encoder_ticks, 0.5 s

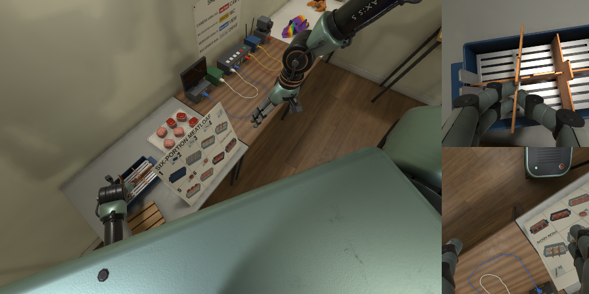R joints -34 146 125 -62 31 128, 400 -328 391, 0 0 -100, 0 100 0, 126, tips 0 -75 146, 12 74 147, -12 74 147. L joints -11 5 94 -9 -60 115, 441 318 86, 39 22 -89, 35 -93 -7, 0, tips 0 8 144, 12 -6 147, -12 -6 146. Torso joints 935. Base. Camera 113 -23 877, 43 -16 -89, -35 -94 0
1661,3714,3474,1339,2402,3506,126,0,-75,146,12,74,147,-12,74,147,1922,2107,3117,1941,1365,3357,0,0,8,144,12,-6,147,-12,-6,146,935,0,0,2048

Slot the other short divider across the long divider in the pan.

1660,3713,3473,1339,2403,3505,126,0,-75,146,12,74,147,-12,74,147,1937,2086,3078,1895,1377,3423,0,0,-16,130,12,17,134,-12,12,135,935,0,0,2048
